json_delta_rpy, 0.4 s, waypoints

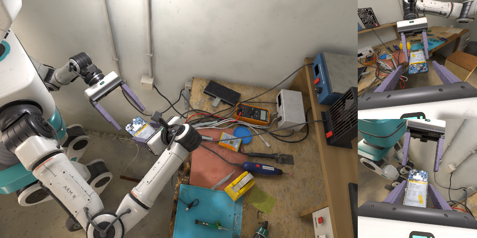R 347 -306 892, -15 67 -73, 98 22 0, 76. L 332 -234 909, 19 -89 -41, -98 -21 0, 104. Camera 154 -689 1677, 35 39 -85, 80 -60 6

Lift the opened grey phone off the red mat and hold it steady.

{"right": {"position": {"x": 0.2, "y": -0.3, "z": 0.5}, "rotation": {"roll": 0.0, "pitch": 0.0, "yaw": -0.1}, "grip": 0.51}, "left": {"position": {"x": 2.3, "y": -12.2, "z": -16.4}, "grip": 0.73}}
